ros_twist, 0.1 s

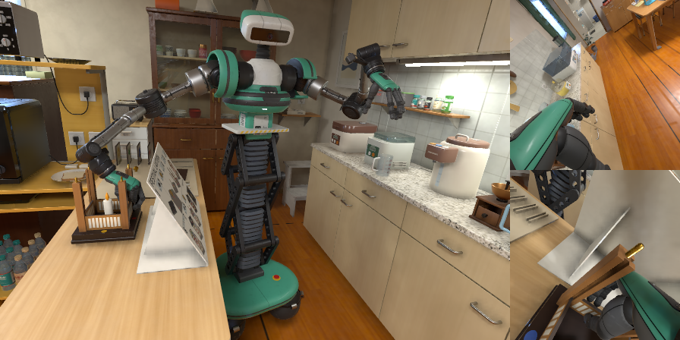R 216 -609 913, 0 1 -100, 26 97 0, 17, tips 15 29 124, 23 61 126, 6 61 125, -10 42 57, -22 41 51. L 535 167 1268, 0 0 -100, -100 0 0, 96, tips 15 12 123, 21 -106 124, 4 -106 125, -13 -107 122, -28 -104 102. Base. Camera 1200 -677 1367, -83 46 -32, 47 88 6

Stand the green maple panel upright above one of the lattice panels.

right_twist: {linear: {x: 0.000, y: 0.000, z: 0.000}, angular: {x: 0.00, y: 0.00, z: 0.00}}
right_gripper: {position: 0.019}
right_thumb: {thumb_x: -0.001, thumb_y: 0.017, thumb_z: 0.001}
right_index: {index_x: 0.007, index_y: -0.005, index_z: -0.010}
right_middle: {middle_x: 0.000, middle_y: 0.000, middle_z: 0.000}
right_ring: {ring_x: 0.001, ring_y: -0.005, ring_z: 0.016}
right_little: {little_x: 0.004, little_y: -0.004, little_z: 0.017}
left_twist: {linear: {x: 0.000, y: 0.000, z: 0.000}, angular: {x: 0.00, y: 0.00, z: 0.00}}
left_gripper: {position: 0.096}
left_thumb: {thumb_x: 0.000, thumb_y: 0.000, thumb_z: 0.000}
left_index: {index_x: 0.000, index_y: 0.000, index_z: 0.000}
left_middle: {middle_x: 0.000, middle_y: 0.000, middle_z: 0.000}
left_ring: {ring_x: 0.000, ring_y: 0.000, ring_z: 0.000}
left_little: {little_x: 0.000, little_y: 0.000, little_z: 0.000}
cmd_vel: {linear: {x: 0.000, y: 0.000}, angular: {z: 0.00}}
